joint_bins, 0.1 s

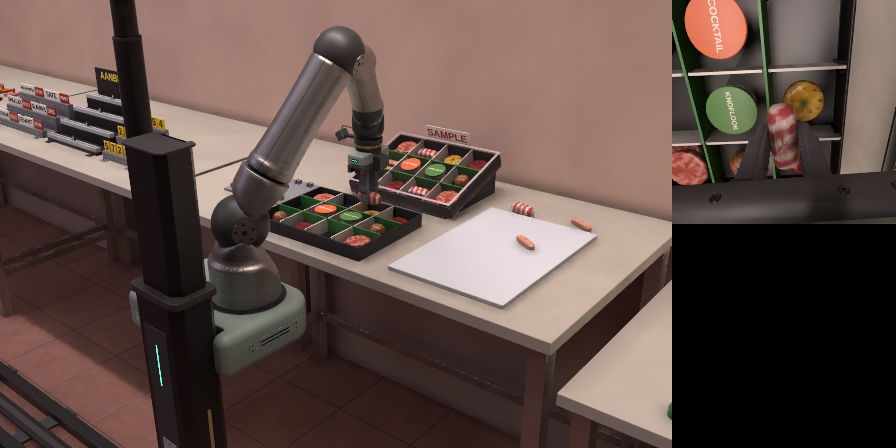R joints 31 31 51 110 -31 54 -61, 506 73 79, 0 -1 -100, 100 10 -1, 25. Torso joints 487. Base. Camera -831 -1109 762, 66 64 -39, 69 -72 -3

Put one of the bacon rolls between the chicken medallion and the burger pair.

116 133 127 121 125 131 139 54 128 128 128 128
